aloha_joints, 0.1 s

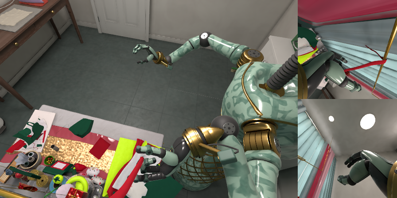R joints 85 42 57 75 -82 68 33, 556 -140 1202, 64 77 0, 36 -30 88, 36, tips 13 15 104, 18 64 105, 4 64 105. L joints 131 74 90 130 48 104 45, 406 353 1380, 90 32 30, -11 -51 86, 49, tips 12 3 104, 13 -81 105, 5 -36 62. Torso joints 823. Camera 375 415 1722, 11 -54 -83, -97 -25 3
[2.285, 1.297, 1.577, 2.275, 0.836, 1.807, 0.786, 0.61, 0.012, 0.003, 0.104, 0.013, -0.081, 0.105, 0.005, -0.036, 0.062, 1.490, 0.732, 0.998, 1.302, -1.439, 1.180, 0.572, 0.45, 0.013, 0.015, 0.104, 0.018, 0.064, 0.105, 0.004, 0.064, 0.105, 0.823]

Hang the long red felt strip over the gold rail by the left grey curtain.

[2.322, 1.358, 1.606, 2.326, 0.909, 1.806, 0.730, 0.60, 0.012, 0.002, 0.104, 0.013, -0.081, 0.105, 0.005, -0.036, 0.063, 1.491, 0.734, 0.998, 1.305, -1.439, 1.180, 0.570, 0.45, 0.013, 0.015, 0.105, 0.018, 0.064, 0.105, 0.004, 0.064, 0.105, 0.823]
